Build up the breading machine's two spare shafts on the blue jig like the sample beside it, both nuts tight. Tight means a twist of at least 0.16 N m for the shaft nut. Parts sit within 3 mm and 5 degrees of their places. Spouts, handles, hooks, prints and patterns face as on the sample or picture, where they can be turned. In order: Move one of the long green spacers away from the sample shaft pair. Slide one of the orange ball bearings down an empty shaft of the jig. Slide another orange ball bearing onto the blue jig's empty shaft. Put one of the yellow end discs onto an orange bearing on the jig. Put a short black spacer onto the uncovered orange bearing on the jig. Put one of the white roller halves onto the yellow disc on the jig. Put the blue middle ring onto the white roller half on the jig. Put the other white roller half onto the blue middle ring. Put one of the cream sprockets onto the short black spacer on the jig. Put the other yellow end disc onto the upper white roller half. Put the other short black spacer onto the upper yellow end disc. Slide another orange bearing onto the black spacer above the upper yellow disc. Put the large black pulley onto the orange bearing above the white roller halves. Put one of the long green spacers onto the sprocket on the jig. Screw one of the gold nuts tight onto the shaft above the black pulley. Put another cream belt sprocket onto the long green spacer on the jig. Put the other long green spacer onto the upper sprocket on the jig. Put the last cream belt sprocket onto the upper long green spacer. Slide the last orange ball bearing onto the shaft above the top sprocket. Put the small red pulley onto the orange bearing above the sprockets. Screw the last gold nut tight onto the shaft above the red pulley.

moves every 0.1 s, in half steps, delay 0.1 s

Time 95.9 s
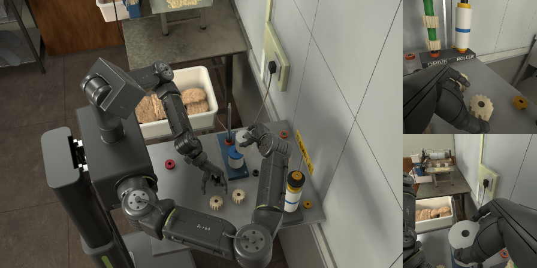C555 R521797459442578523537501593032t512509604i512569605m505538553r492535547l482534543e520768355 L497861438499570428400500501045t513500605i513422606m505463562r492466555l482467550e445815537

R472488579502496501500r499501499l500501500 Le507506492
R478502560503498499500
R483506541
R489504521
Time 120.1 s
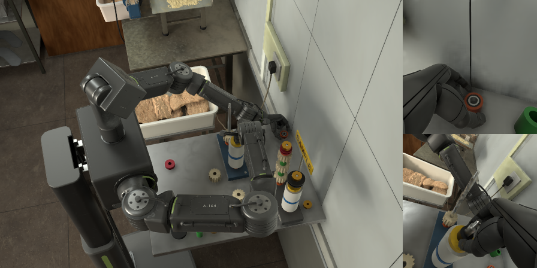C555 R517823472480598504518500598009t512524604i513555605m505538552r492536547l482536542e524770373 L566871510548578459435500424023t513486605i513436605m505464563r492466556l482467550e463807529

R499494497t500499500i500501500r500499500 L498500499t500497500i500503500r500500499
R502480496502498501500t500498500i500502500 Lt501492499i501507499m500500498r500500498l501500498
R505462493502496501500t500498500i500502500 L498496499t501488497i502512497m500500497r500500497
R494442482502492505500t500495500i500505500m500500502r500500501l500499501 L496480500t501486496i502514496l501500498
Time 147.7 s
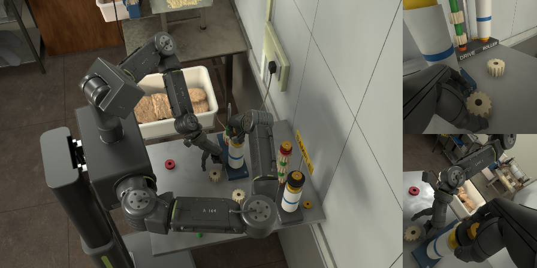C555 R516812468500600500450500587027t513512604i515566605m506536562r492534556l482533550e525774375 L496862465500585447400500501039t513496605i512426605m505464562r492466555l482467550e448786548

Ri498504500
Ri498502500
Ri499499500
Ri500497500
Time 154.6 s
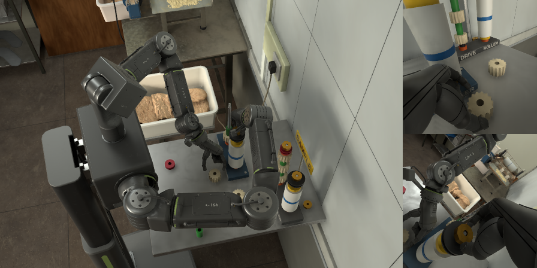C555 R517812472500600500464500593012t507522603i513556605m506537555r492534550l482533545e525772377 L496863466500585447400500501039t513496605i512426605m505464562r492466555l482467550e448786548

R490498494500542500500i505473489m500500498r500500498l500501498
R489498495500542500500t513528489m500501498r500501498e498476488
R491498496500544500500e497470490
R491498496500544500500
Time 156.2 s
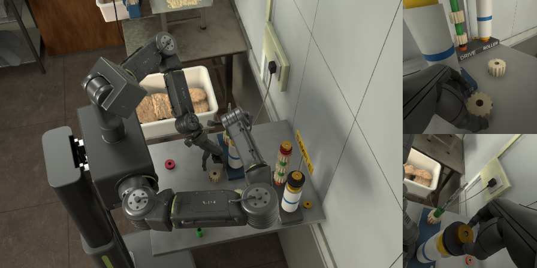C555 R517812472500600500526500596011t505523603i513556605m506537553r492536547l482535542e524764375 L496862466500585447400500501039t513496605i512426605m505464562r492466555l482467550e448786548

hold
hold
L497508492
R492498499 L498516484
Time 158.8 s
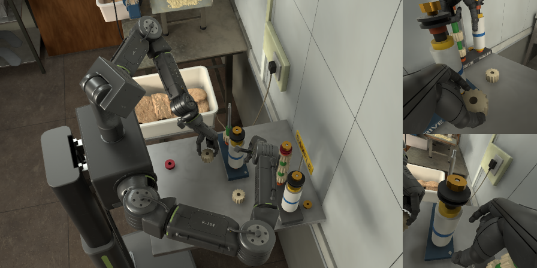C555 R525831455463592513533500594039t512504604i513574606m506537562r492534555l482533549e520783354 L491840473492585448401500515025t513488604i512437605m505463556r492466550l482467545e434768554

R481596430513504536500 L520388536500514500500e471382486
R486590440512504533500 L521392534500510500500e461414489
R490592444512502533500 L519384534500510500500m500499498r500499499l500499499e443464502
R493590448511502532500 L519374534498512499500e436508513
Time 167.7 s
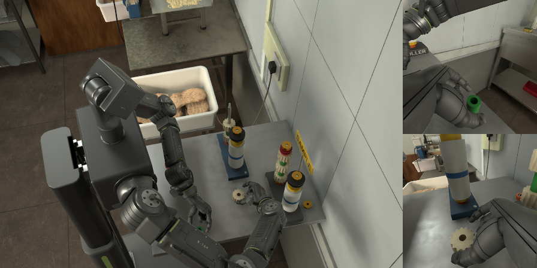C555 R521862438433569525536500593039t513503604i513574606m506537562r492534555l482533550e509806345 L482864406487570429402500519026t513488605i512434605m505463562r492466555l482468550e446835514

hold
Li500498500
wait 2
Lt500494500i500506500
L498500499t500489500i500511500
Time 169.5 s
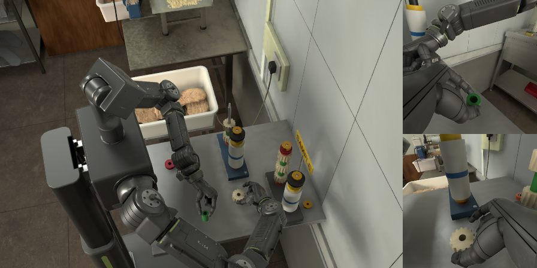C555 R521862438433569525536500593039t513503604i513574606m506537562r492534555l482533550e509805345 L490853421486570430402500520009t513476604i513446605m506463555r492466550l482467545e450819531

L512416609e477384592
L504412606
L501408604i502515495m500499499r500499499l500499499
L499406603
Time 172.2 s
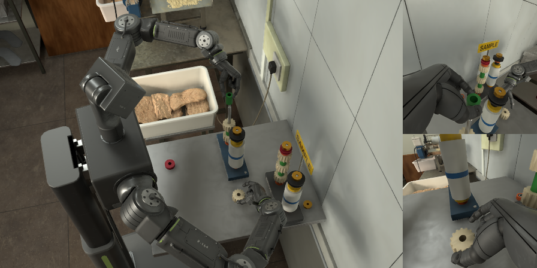C555 R520862438433569525536500593039t513503604i513574606m506537562r492534555l482533550e509805345 L511798500487569429402501519010t513476604i514446605m506462553r492464547l482465543e422773557

hold
hold
hold
R493508501 L498502499
R487516505 L500506500
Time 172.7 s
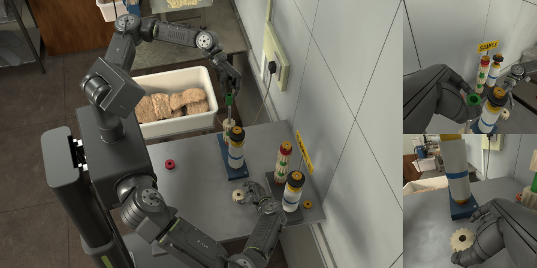C555 R520862438433569525536500593039t513503604i513574606m506537562r492534555l482533550e509806345 L511798500487569429402501519010t513476604i514446605m506462553r492464547l482465543e422773557

R484522507 L500512500
R487522505 L501516498
R493518501 L499522497502498501500
L499528497
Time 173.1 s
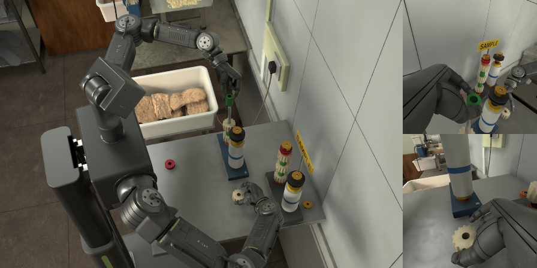C555 R518866439433569525535500593039t513503604i513574606m506537562r492534555l482533550e508808346 L511801500487569429402500518010t513476604i514446605m506462553r492464547l482465543e422774557

R498506499 L496536498
L496544498500500500500e502508501
R498500499 L498556499e504510500
L498568499
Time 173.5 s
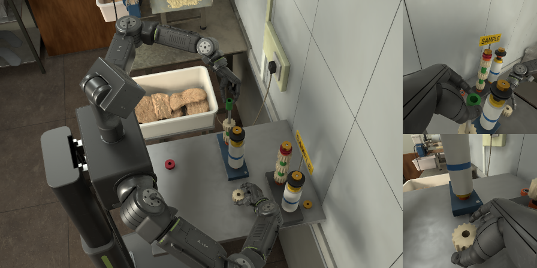C555 R518867439433569525536500593039t513503604i513574606m506537562r492534555l482533550e508808346 L511807500487569429402500518010t513476604i514446605m506462553r492464547l482465543e422775557

L498582499
L498590499
L498582499
L498568499
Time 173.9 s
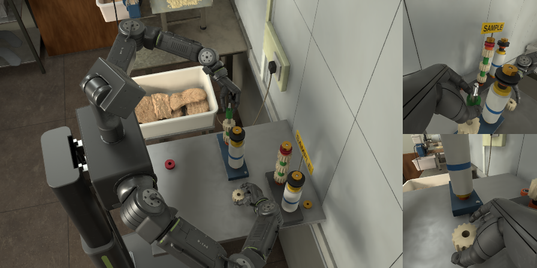C555 R518867439433569525536500593039t513503604i513574606m506537562r492534555l482533550e508808346 L511821500487569429402500518010t513476604i514446605m506462553r492464547l482465543e423780556

L497546497
L499530497
hold
hold
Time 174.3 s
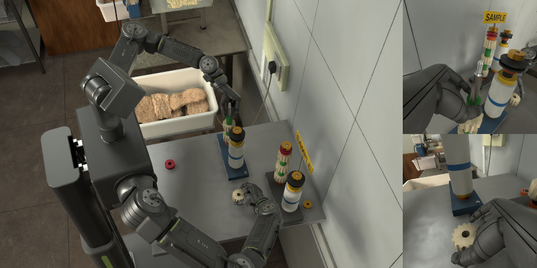C555 R518867439433569525536500593039t513503604i513574606m506537562r492534555l482533550e508808346 L511828500487569429402500518010t514476604i514446605m506462553r492464547l482465543e424782556

hold
hold
R498500499t500505500i500496500 Lt500493498i500507498
R498502499t500511500i500490500 L496500498t499500500i500500501
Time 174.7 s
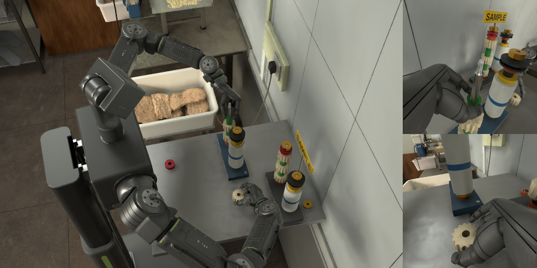C555 R518867439433569525536500593038t512504604i513573606m506537562r492534555l482533550e508808346 L511828500487569429402500518010t515477604i514446605m506462553r492464547l482465543e424782556

Rt500511500i500489500 L496498498t500501500i500499500
Rt500501500i500499500 L497496501t499501500i500499500
Rt500505499i500495499r500500499l501500499 L499492517500502500500t499502500i500498499
R498496499t501511498i501489498m500500497r500500497l501500498 L496488535500504500500t500503500i501497500
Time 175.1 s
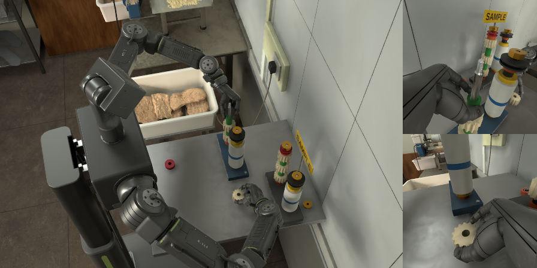C555 R518867439433569525536500593028t513511604i513566606m506537562r492534555l482533550e508808346 L511827500487570429402500518013t515479604i514444605m506462553r492464547l482465543e424782556

R496480500t501515498i501485498 L480494554503510499500t499508500i500491500m500501503r500500502l500500502
R492458503l501500498 L458504565503516499500t499513500i499487500m500500505r500501503l500501503
R483430510t501516498i502484497m500500497r500500498l501500498e511462485 L432518556505522498500i499488500m500500505r500503504l501502503
R471406518r500500498e515450485 L412532535505528498500t499507500i499493500m500500505r500501505l500501504
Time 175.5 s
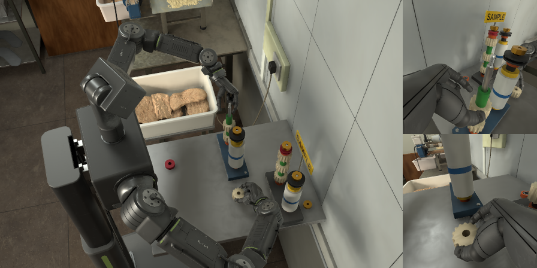C555 R518862440433570525536500593025t513513604i513565605m506537558r492534552l483533547e508806345 L506828510482570431403500525030t513490604i513431606m506462557r492466550l482467546e419782556

R458388528502502501500m500500497r500500498l500500498e517442485 L399544500505532498500m500501504
R447376534i501485497m500500497r500500498l500500498 L393554465505536498500m500501503r500499503l500500503
R441370539502502501500 L395562440505536498500r500500502
R437368537500502500500t501517497m500500498r500500498l500501498 L399564424505536498500
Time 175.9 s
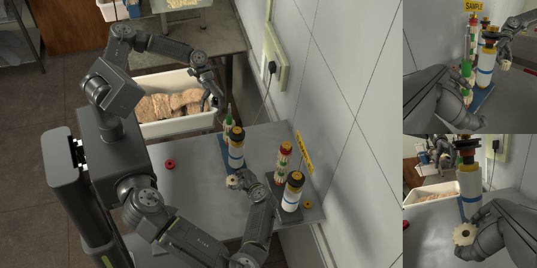C555 R510843445433570526537500593025t513513605i513564605m506537555r492534550l483533545e511796343 L489836508471573438410501543034t513493604i513429606m506464562r492466554l482467549e412783557

R438368540 L405570420505536498500m500500501
R441368543502502501500e527432520 L409572417505536498500e501514498
R449370555m500501499r500501499l500501499 L412576419505536498500e512518498
R459374568 L414576419505534498500
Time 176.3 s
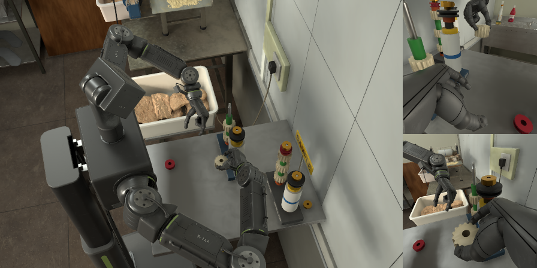C555 R501821453434570527538500593025t513513605i512564605m506537553r492534548l482534543e515785345 L473848495461575447420501560034t513493604i513429606m506464562r492466555l482467550e410785556

R477384588 L419572424505532498500
R494398604 L426566428504530495500
R519418618r499501499l500501500 L436556439503526497500
R537440625500498500500 L449548451503520497500
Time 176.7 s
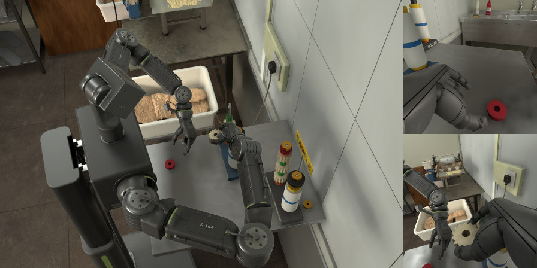C555 R500804469434570527537500593025t513513605i512564605m506538553r492535548l482535543e522776360 L461860484454577456432500573034t513493604i513429606m506464562r492466555l482467550e413790555

R550460626 L463540463503512499500
R555478620502498501500e511500626 L476530475
R548492604502498501500e503504609 L486518486501504498500
R536498586e497508596 L492508493
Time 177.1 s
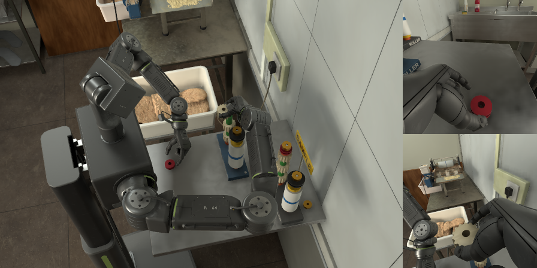C555 R508799489432569525535500594025t513513605i512564605m506538553r491536547l482535543e525775381 L456866479452578460436500577034t513493604i513429606m506464562r492466555l482467550e415793555

R521504565
R512504546 L497500497500500500500
R504506523
L499498497
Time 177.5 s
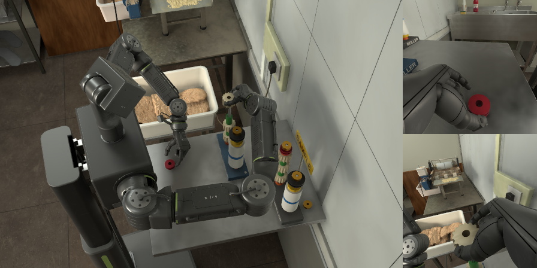C555 R511800498432569525535500594025t513513605i512564605m506538553r491536547l482535543e524776391 L455866479452578460437500577034t513493604i513429606m506464562r492466555l482467550e415793555

R500502500
hold
hold
hold
R499502497500494500500
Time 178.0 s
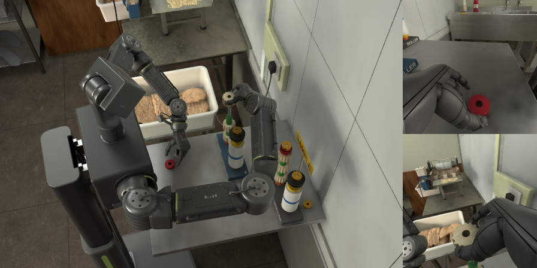C555 R511800499433569526535500593025t513513605i512564605m506538553r491536547l482535543e524777391 L455866479452578460437500577034t513493604i513429606m506464562r492466555l482467550e415793555

R499504497500490500500
R501510498500486500500t500517497r500501500
R500516500501484498500
R500522500501484498500
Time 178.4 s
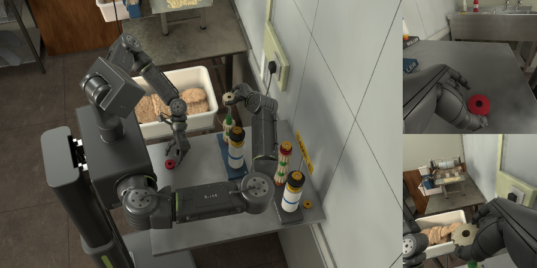C555 R511801499431569522530500595025t512513605i512564605m506538553r491536547l482535543e524779393 L455866479452578460437500577034t513493604i513429606m506464562r492466555l482467550e415793555

R498528499500484500500
R499534497500484500500
R499542497500486500500
R499552497500490500500
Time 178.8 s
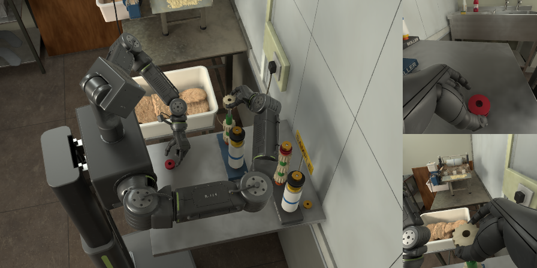C555 R511806499430569515521500598025t512513604i512564605m506538553r491536547l482535543e523784396 L455866479452578460437500577034t513493604i513429606m506464562r492466555l482467550e415793555

R497560497
R499558497e494528508
R499552497
R499536497
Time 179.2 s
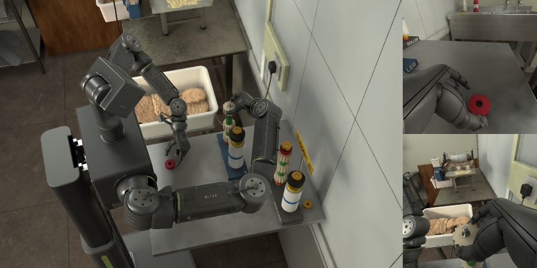C555 R511816499429569513518500598025t512513604i512564605m506538553r491536547l482535543e522789398 L455866479452578460437500577034t513493604i513429606m506464562r492466555l482467550e415793555

R499524497
R497512497
hold
hold
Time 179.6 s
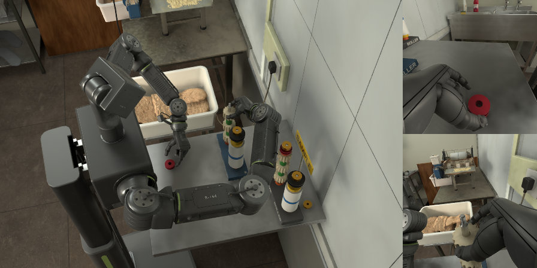C555 R511820499429569513518500598025t512513604i512564605m506538553r491536547l482535543e521790398 L455866479452578460437500577034t513493604i513429606m506464562r492466555l482467550e415793555

R499500497
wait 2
Rt500508499i501492499
Rt499500500i500499500
R497498497t500499500i500501500
Rt500499500i500502500
Rt500498500i500502500
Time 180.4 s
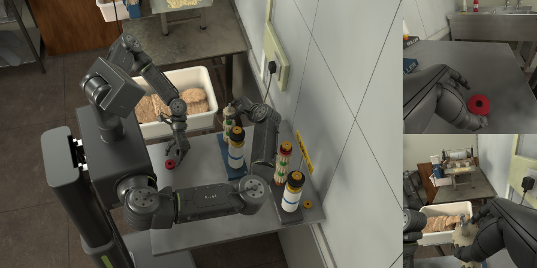C555 R511820499429569513518500598028t513511605i512566605m506538553r491536547l482535543e521790398 L455866479452578460437500577034t513493604i513429606m506464562r492466555l482467550e415793555

Rt500497500i500502500
R499498497t500494500i500506500m500499503r500498502l500498502
Rm500500505r500499502l500499502
Rt500497500m500500505r500498505l500498505
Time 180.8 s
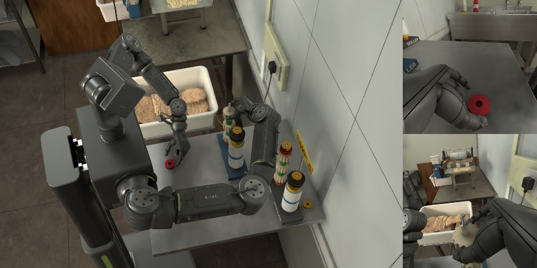C555 R511820499429569513518500598036t513506605i512571605m506537556r491535549l482534544e521790398 L455866479452578460437500577034t513493604i513429606m506464562r492466555l482467550e415793555

Rm500500505r500500504l500500503
Rm500499504r500500503l500500502
Rm500499504r500500502l501500501
Rl501500501
R499496497r500500502l500500501
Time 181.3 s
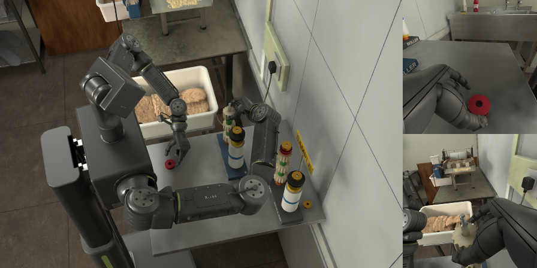C555 R511820499429569513518500598037t513505605i512573605m506536562r492534553l482533548e521790398 L455866479452578460437500577034t513493604i513429606m506464562r492466555l482467550e415793555

R507494494501502498500l500500501
R523490492499506497500r500500501l500500501
R539492490499512493500
R552498489496522490500r500499501
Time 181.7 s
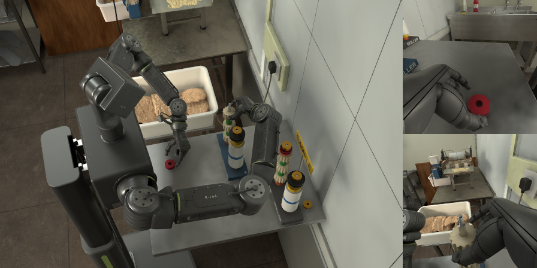C555 R514819498431571515521500598037t513505605i512573605m506536562r492534555l482533549e522789397 L455866479452578460437500577034t513493604i513429606m506464562r492466555l482467550e415793555

R557506489493530486500l501500501
R557514489492538484500
R552518489491542481500e512456477
R550522488489544480500
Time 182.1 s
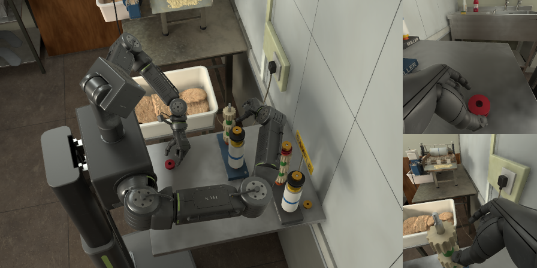C555 R524821497440577524539502592037t513505605i512573605m506536562r492533556l482533550e523785393 L455866479452578460437500577034t513493604i513429606m506464562r492466555l482467550e415793555

R548522487488544482500
R548524487485544483500
R547524487485546483500
R548526487485546485500
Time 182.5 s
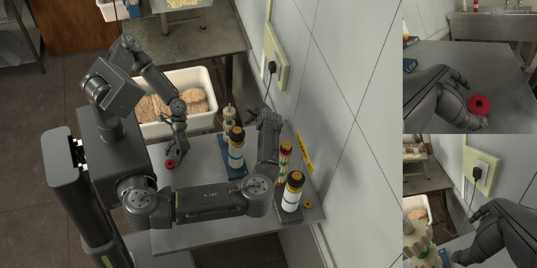C555 R533825496455584530561504579037t513505605i512573605m506536563r492533556l482533550e524776391 L455866479452578460437500577034t513493604i513429606m506464562r492466555l482467550e415793555

R546524488485546485500
R548522489482544486500
R548520494481544488500
R551518497479544489500
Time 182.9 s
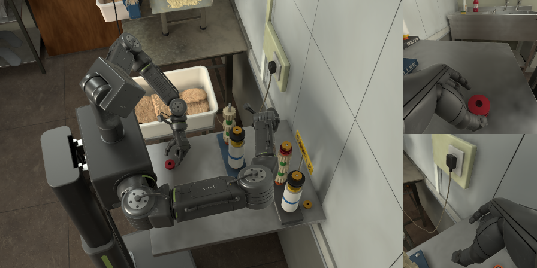C555 R541830495470590531579506561037t513505605i512573605m506536563r492533556l482533550e524769394 L455866479452578460437500577034t513493604i513429606m506464562r492466555l482467550e415793555

R551516502478544491500
R550516503477544493500e482488566
R550516503477544493500e479496567
R552520500476544495500e476506568
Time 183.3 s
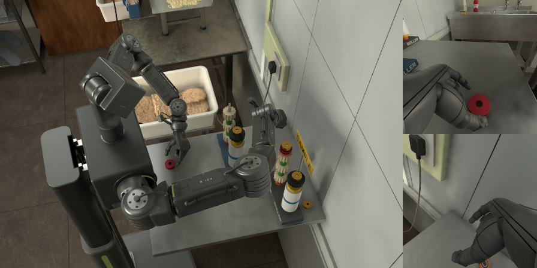C555 R552833495482595525593508536037t513505605i512573605m506536563r492533556l482533550e521767403 L455866479452578460437500577034t513493604i513429606m506464562r492466555l482467550e415793555

R549528492478544495500e477516562
R547542480482546497500
R544560462485546494500
R537580442490546492500e496554509 Le502498501
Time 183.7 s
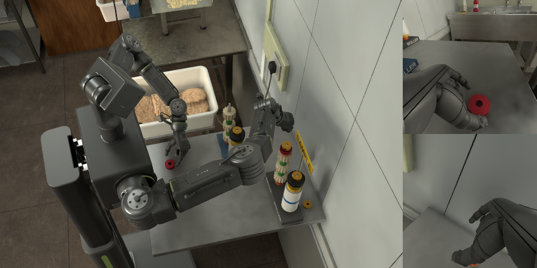C555 R559839493488598519599509513037t513505605i512573605m506536563r492533556l482533550e518771412 L455866479452578460437500577034t513493604i513429606m506464562r492466555l482467550e415793555

R528594427495544491500e505562487
R519600421500540489500e509572467
R511594425502532490500
R505582435505524489500
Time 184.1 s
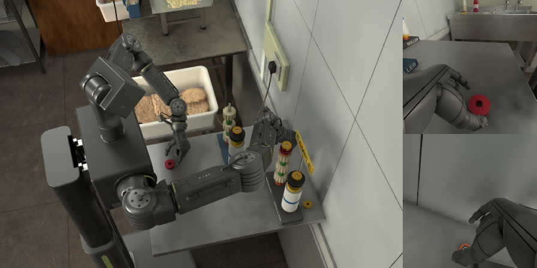C555 R564855481498598519599504490037t513505605i512573605m506536563r492533556l482533550e520781408 L455866479452578460437500577034t513493604i513429606m506464562r492466555l482467550e415793555

R501566451504516491500
R497550466503510493500
R496532479502506496500e499532491
Re499520493
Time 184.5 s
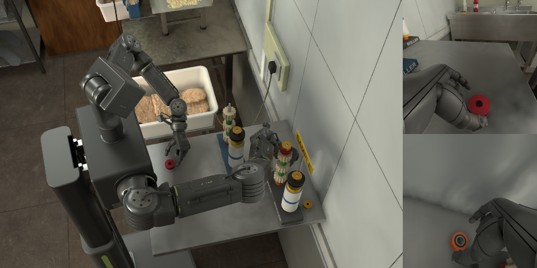C555 R564865475504598521598500482037t513505605i512573605m506536563r492533556l482533550e520787405 L455866479452578460437500577034t513493604i513429606m506464562r492466555l482467550e415793555

hold
R499500497
hold
hold
R498508499t500502500i500497500
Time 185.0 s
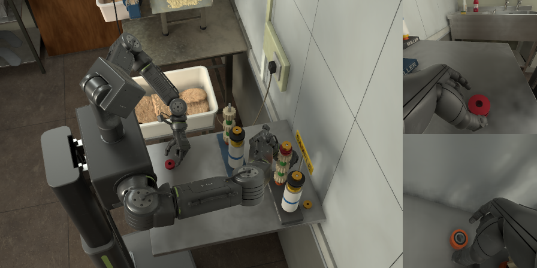C555 R564866474504598520598500482037t513505605i512573605m506536563r492533556l482533550e520788404 L455866479452578460437500577034t513493604i513429606m506464562r492466555l482467550e415793555

R499516502t500504500i500495500
R499524502t500504500
R499522502t500504500
R498518499t500502500i500497500
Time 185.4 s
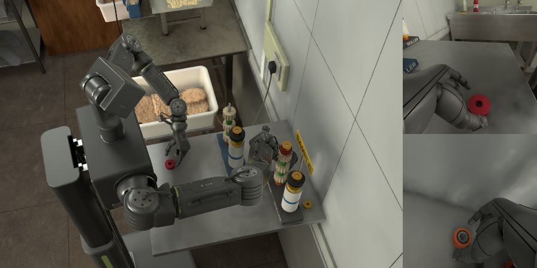C555 R564869475504598520598500482030t513509605i512568605m506536563r492533556l482533550e519791406 L455866479452578460437500577034t513493604i513429606m506464562r492466555l482467550e415793555

Rt500507499i501492499m500500498r500500498l500500499
R499504497t500501500i500499500m499500500r500501500l500499500
Ri500503500
R499500497m500500501r500500501
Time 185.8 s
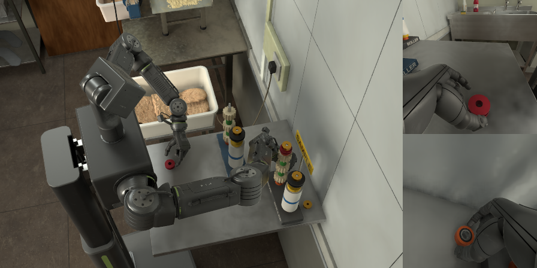C555 R564870475504598520598500482026t513512604i513565605m505536562r492534555l482533550e518792406 L455866479452578460437500577034t513493604i513429606m506464562r492466555l482467550e415793555

hold
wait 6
Rt500506500i500494500
Rt500512500i500489500
Rt500512500i500488500
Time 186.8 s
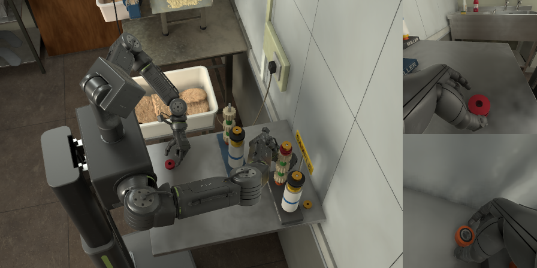C555 R564870475504598520598500482024t513514605i513564605m505536562r492534556l482532550e518792406 L455866479452578460437500577034t513493604i513429606m506464562r492466555l482467550e415793555

Rt500504499i500496499r500500499
Rt501508498i501492498m500500498r500500498l500501498
R499496497t501514496i502487496m500500497r500500497l501500498
R506482502t501515496i502487497l501500498
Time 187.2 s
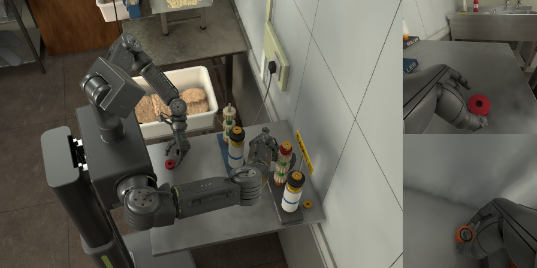C555 R564870475504598520598500482015t513520604i513558605m505536561r492534554l482533549e518792406 L455866479452578460437500577034t513493604i513429606m506464562r492466555l482467550e415793555

R511464511i502486497m500500497r500500498l501500498
R512434522500498500500m500500497r500500498l500500498
R511408532500496500500r500500498l500500498e503450519
R504384543500494500500m500500497r500500498l500500498e502436520
